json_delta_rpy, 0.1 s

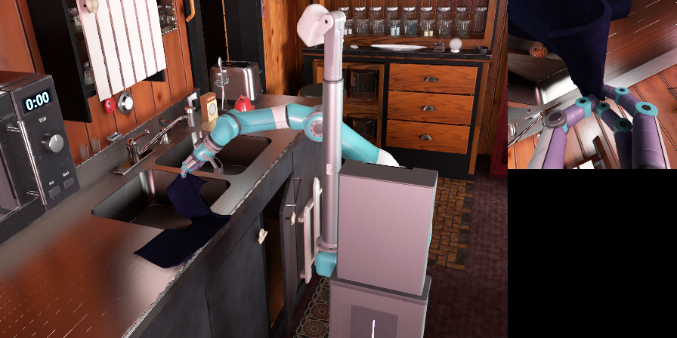R -73 616 1122, -19 68 -71, -91 15 38, 0, tips 0 1 120, 10 15 122, -10 -2 122. Camera -1278 -195 1839, 81 38 -45, 40 -91 -7

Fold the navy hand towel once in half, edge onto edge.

{"arm": {"position": {"x": -7.7, "y": 1.7, "z": -9.4}, "rotation": {"roll": 0.4, "pitch": 1.6, "yaw": 0.4}}}
